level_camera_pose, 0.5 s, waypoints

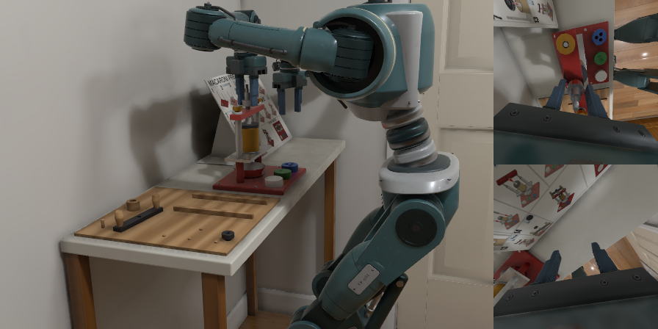R 130 303 1795, 0 100 0, 76 0 65, 59. L -5 231 1525, 1 100 0, 71 -1 -70, 37. Base. Camera 455, -1 26 97, 100 3 0
R533576699500600500576500565059 L499558631501600500571499430037 B500500500

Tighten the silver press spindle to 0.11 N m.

L499558631500600499506499400019
